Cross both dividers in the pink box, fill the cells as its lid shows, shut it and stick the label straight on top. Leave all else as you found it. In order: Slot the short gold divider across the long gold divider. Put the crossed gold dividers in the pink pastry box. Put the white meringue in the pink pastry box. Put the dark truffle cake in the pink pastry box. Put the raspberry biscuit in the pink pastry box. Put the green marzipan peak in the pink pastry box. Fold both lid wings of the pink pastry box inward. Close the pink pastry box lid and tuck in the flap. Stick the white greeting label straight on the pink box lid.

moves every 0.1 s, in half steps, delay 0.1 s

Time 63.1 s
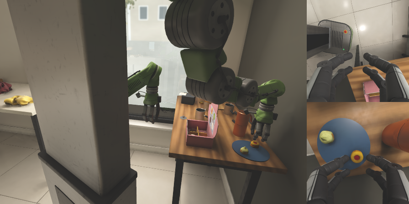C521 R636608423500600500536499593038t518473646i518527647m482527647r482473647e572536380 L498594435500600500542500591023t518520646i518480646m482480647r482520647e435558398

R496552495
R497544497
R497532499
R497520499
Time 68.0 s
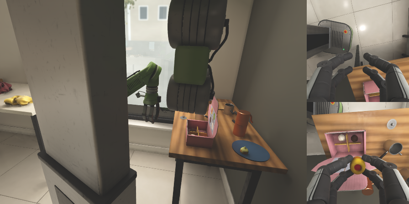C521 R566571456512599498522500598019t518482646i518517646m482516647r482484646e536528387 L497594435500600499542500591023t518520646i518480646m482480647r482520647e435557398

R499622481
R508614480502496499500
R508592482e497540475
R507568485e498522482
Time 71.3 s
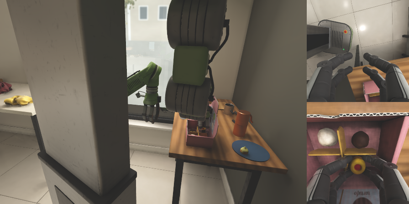C521 R574616449512599498518500598022t518480646i518518647m482517647r482483646e536552379 L497594435500600500542500591023t518520646i518480646m482480647r482520647e435557398

hold
Rm500502500r500498500
Ri500502500m500503500r500498500
R497490499
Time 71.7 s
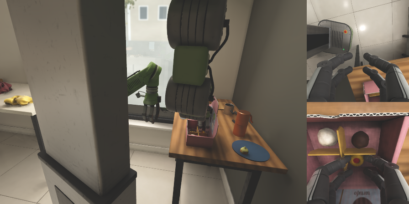C521 R574616449512599498518500598027t518478646i518520647m482520647r482480647e536552379 L497594435500600500542500591023t518520646i518480646m482480647r482520647e435557398

R496478499
R492460501r500499500
R484448502
R472446504
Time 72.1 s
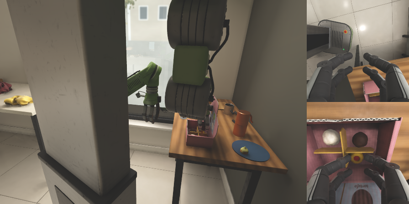C521 R572611449512599498518500598028t518478646i518522647m482522647r482478647e535551379 L497594435500600499542500591023t518520646i518480646m482480647r482520647e435557398

R465454504
R475472503
R490486502
R497498499
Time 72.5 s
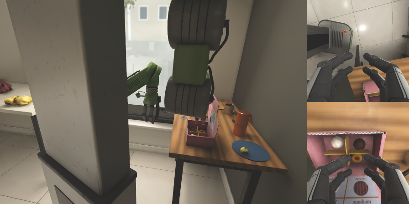C521 R567603450512599498518500598028t518478646i518522647m482522647r482478647e534548379 L497594435500600500542500591023t518520646i518480646m482480647r482520647e435557398

hold
hold
hold
R496468506t500495500i500505500m500505500r500495500
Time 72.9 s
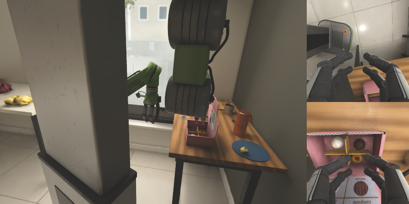C521 R567603450512599498518500598028t518478646i518522647m482522647r482478647e534548379 L497594435500600499542500591023t518520646i518480646m482480647r482520647e435557398

R494434513501502502500
R495402521
R496386523501502502500t500499500
R501374521501504502500e510424535
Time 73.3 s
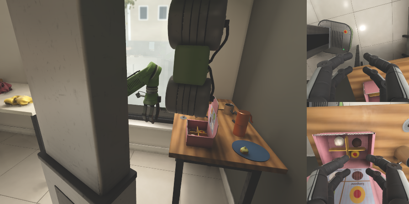C521 R566589453511599498519500598037t518473646i518526647m482526647r482474647e534543382 L497594435500600500542500591023t518520646i518480646m482480647r482520647e435557398

R512372515e515414531 Le503506501
R527374505499506503500
R542382493499506504500
R566396478501508504500
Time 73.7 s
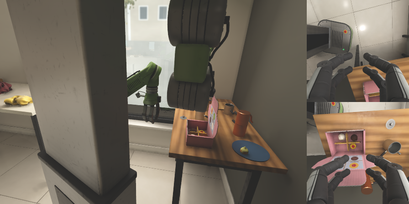C521 R570563456509600498522500597038t518473647i518527647m482527647r482473647e537527388 L497594435500600500542500591023t518520646i518480646m482480647r482520647e435558398

R586420462501510504500
R599460445501512504500e544458482 Le500502500
R603500433501512504500
R597538427501512504500
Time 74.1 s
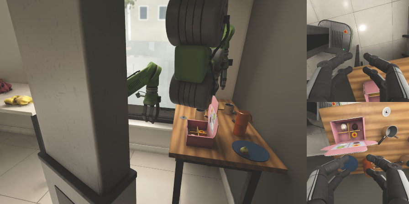C521 R588550448506600499529499596038t518473647i518527647m482527647r482473647e545514387 L497594435500600499542500591023t518520646i518480646m482480647r482520647e435558398

R586562426501512504500e533542467
R571580432501514502500e524550466
R559592434501514502500
R545602437501512502500
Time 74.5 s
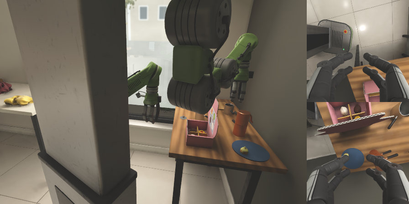C521 R605563433503600499538500592038t518473647i518527647m482527647r482473647e552521380 L498594435500600499542500591023t518520646i518480646m482480647r482520647e435558398

R534608436501512502500
R525612440501514502500
R521612439500514500500
R515610441500512500500
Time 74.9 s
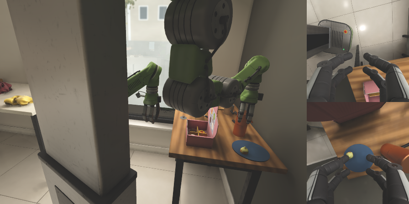C521 R612586420501600500547500588038t518473647i518527647m482527647r482473647e553535373 L498594435500600499542500591023t518520646i518480646m482480647r482520647e435558398

R507604444500512500500
R503584454500510500500
R502562465500508500500
R499532481
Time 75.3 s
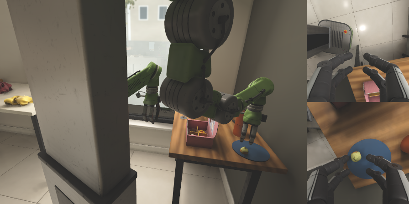C521 R614606410500600499553501585038t518473647i518527647m482527647r482473647e551546367 L498594435500600500542500591023t518520646i518480646m482480647r482520647e435558398

R498512494
hold
R497498499
R497500499
R497520499
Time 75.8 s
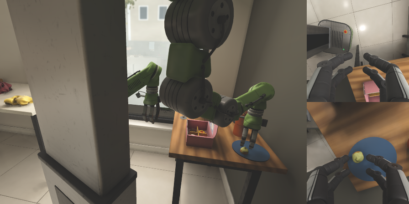C521 R614609409500600499554501584038t518473647i518527647m482527647r482473647e550548365 L498594435500600500542500591023t518520646i518480646m482480647r482520647e435558398

R497540499
R497548499
R497542499
R497532499
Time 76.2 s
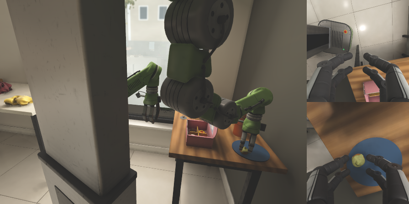C521 R614616408500600499554501584038t518473647i518527647m482527647r482473647e551550366 L498594435500600500542500591023t518520646i518480646m482480647r482520647e435558398

R497522499
hold
hold
hold
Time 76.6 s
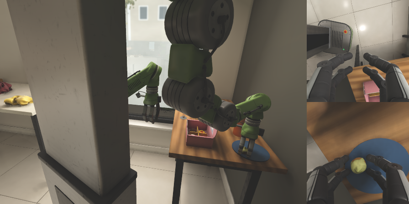C521 R614621408500600499554501584038t518473647i518527647m482527647r482473647e550552366 L498594435500600500542500591023t518520646i518480646m482480647r482520647e435558398

hold
Rt500505500i500495500m500494500r500505500
hold
Rt500505500i500495500r500505500
Rt500505500i500495500m500494500r500505500
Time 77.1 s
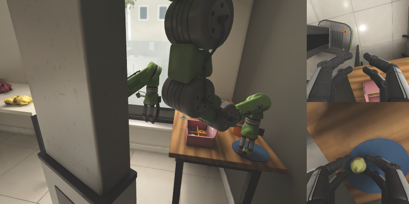C521 R614621408500600499554501584030t518477646i518523647m482522647r482477647e550552365 L498594435500600500542500591023t518520646i518480646m482480647r482520647e435558398

Rt500505500i500495500m500494500r500505500
Rt500505500i500495500m500494500r500505500
Rt500505500i500495500m500494500r500505500
Rt501500500i500495500m500499500r500505500
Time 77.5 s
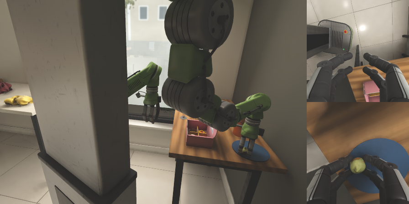C521 R614621408500600499554501584019t518483647i518518647m482517647r482482647e550552365 L498594435500600500542500591023t518520646i518480646m482480647r482520647e435558398

Rt500499500i500495500r500505500
Rt500503499i500497499m500495498r500503499
Rt500505499i500495498m500492498r500505498
Rm500493498
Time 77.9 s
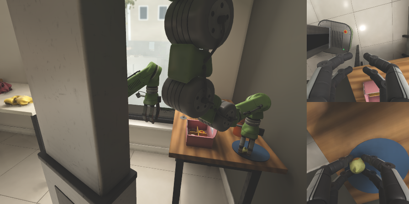C521 R614621408500600499554501584016t519484647i518515647m482515647r482485647e550552365 L498594435500600500542500591023t518520646i518480646m482480647r482520647e435558398

R498490501i500495498
R498474501
R499458498
R499446496
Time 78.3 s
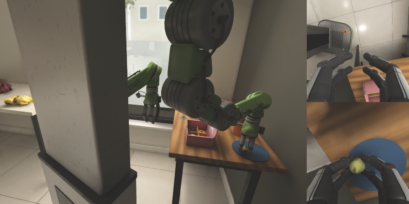C521 R614618409500600500554500584013t519485646i518514646m482513647r482486646e550551365 L498594435500600500542500591023t518520646i518480646m482480647r482520647e435558398

R497452499
R498474501
hold
hold
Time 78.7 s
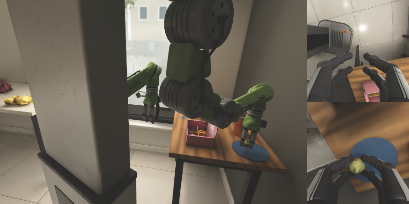C521 R614610408500600500554500584012t519485646i518514646m482513646r482486646e550549365 L497594435500600500542500591023t518520646i518480646m482480647r482520647e435558398

hold
hold
R498470511501500497500
R497440527500500494500e500476513
R494410543498498488500
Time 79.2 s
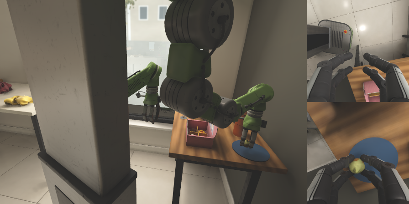C521 R614609409500600500554500584012t519486646i518513646m482512646r482486646e550549366 L498594435500600500542500591023t518520646i518480646m482480647r482520647e435558398

R490396548495498487500
R486384550496496484500
R478382544496496482500
R460386525495494481500
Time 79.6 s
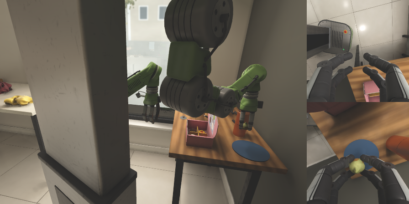C521 R613589419510599498553497585011t519486646i518513646m482512646r482486646e550541370 L498594435500600500542500591023t518520646i518480646m482480647r482520647e435558398

R442394504493492481500
R421420471493490481500
R407450442493490486500t499503499i500498499e427508439
R401484421495490491500e425530423
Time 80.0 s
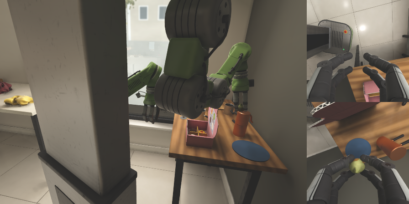C521 R603568420524597495547493588011t519486646i518513646m482512646r482487646e541535369 L498594435500600499542501591023t518520646i518480646m482480647r482520647e435558398

R402506417494490496500e429538415 Le503500501
R402526417494488500500
R402540425492488503500
R404558448495486508500
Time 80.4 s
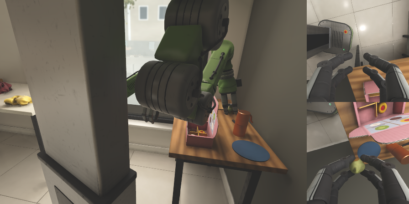C521 R583567405530595495539493592011t518486646i518513646m482512646r482487646e525542351 L497594435500600499542500591023t518520646i518480646m482480647r482520647e435558398

R408572476496484512500e468524435 Le500498500
R427584522497484516500
R452586562497484516500
R478580591499486515500
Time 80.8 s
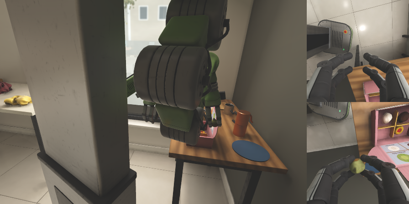C521 R564580400525597496530497595011t518486646i518513646m482512646r482487646e518548339 L497594435500600500542500591023t518520646i518480646m482480647r482520647e435558398

R493572605501488515500
R505564609502492512500
R512554604503494509500
R512542585503494508500e527506569
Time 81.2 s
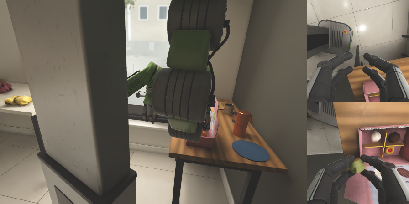C521 R562595420516599496522500598011t518486646i518513646m482512646r482487646e525555354 L498594435500600500542500591023t518520646i518480646m482480647r482520647e435558398

R510530562504494505500
R505516532
R502506510
hold
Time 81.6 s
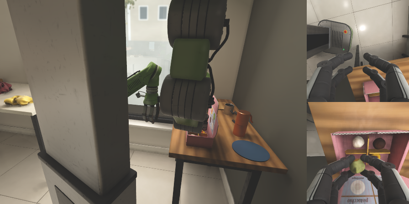C521 R564602434512599497519500598011t518487646i518513646m482512646r482487646e529556365 L497594435500600500542500591023t518520646i518480646m482480647r482520647e435558398

hold
hold
hold
hold
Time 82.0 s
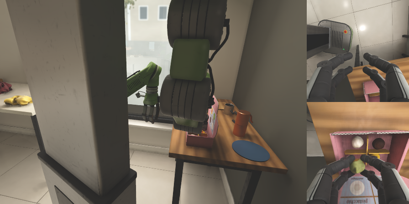C521 R564602434512599498518500598011t518487646i518513646m482512646r482487646e529556365 L497594435500600500542500591023t518520646i518480646m482480647r482520647e435558398

R499500498
hold
R499500498
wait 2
R513514495
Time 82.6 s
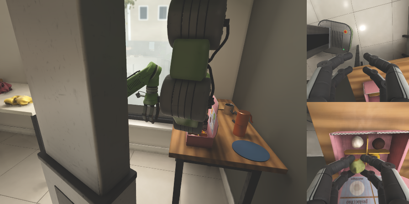C521 R564603434512599498518499598011t518487646i518513646m482512646r482487646e529556365 L497594435500600500542500591023t518520646i518480646m482480647r482520647e435558398

R527530492
R531542491
R525542493
R514536493500500500500
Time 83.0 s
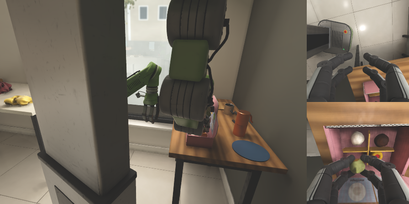C521 R569608433512599498519500598011t518487646i518513646m482512646r482487646e530558365 L497594435500600500542500591023t518520646i518480646m482480647r482520647e435558398

R505528496
R499520498
R497516499
R497510499
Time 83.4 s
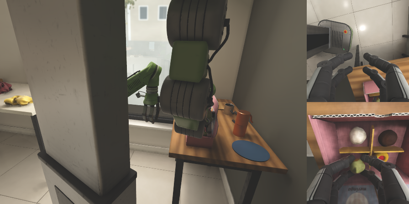C521 R571615433512599498519500598011t518487646i518513646m482512646r482487646e530560365 L497594435500600500542500591023t518520646i518480646m482480647r482520647e435558398

hold
hold
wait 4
R497496499
hold
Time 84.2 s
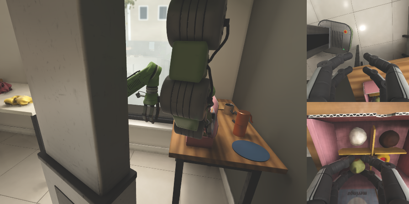C521 R571616433512599498519500598011t518487646i518513646m482512646r482487646e530560364 L497594435500600500542500591023t518520646i518480646m482480647r482520647e435558398

R499498498
hold
Rt500502499m500498499r500502499
Rt500501500i500499500m500499500r500501500
Rt500499500i500501500m500501500r500499500
Rt500498500i500502500m500502500r500498500
